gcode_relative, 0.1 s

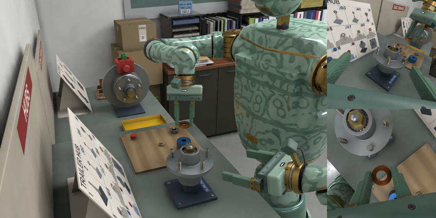R 401 -49 182, 16 23 -96, 82 -57 0, 34. L 417 253 203, 39 -90 -18, -92 -40 0, 110. Base. Camera 862 765 664, -39 -82 -42, -90 44 -4

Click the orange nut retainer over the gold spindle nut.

T1 G91 G1 X7.4 Y18.1 Z3.5 A0.0 B-0.2 C-0.4 S0.0
